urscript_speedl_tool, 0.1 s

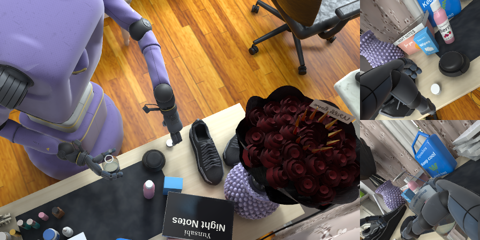R -132 1512 448, 95 8 29, 29 0 -96, 83, tips 17 -11 104, 26 92 106, 7 92 106. L 77 1521 579, 0 100 0, -52 0 85, 74, tips 17 4 106, 26 -85 107, 7 -85 107. Camera 2337, 7 92 39, 100 -8 0

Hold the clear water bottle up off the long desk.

speedl(in_tool([-0.001, -0.006, -0.004, -0.04, -0.01, 0.01]), a=5) # right
rq_move(34) # right
set_thumb([0.000, 0.000, 0.000]) # right
set_index([0.000, 0.000, 0.000]) # right
set_middle([0.000, 0.000, 0.000]) # right
speedl(in_tool([0.010, -0.017, 0.098, 0.00, 0.00, 0.00]), a=5) # left
rq_move(58) # left
set_thumb([0.000, 0.000, 0.000]) # left
set_index([0.000, 0.000, 0.000]) # left
set_middle([0.000, 0.000, 0.000]) # left
